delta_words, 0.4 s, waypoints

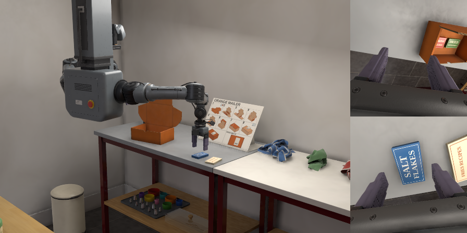R 144 729 2425, 0 100 0, 67 0 -75, 81. L -366 581 2968, 29 94 -19, 78 -34 -52, 72. Base. Camera 790, 0 22 98, 100 0 0

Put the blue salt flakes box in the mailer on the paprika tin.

R right 2 down 48 near 2 ccw 2 L up 1 away 1 tipaway 0 B500500500
